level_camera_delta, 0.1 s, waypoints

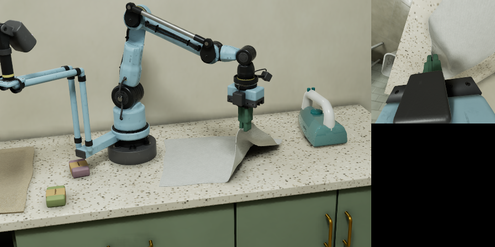R 148 693 1660, -1 100 1, -79 -2 61, 3. Camera 844, -1 38 93, 100 4 0

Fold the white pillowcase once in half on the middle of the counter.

R406495502500483500502
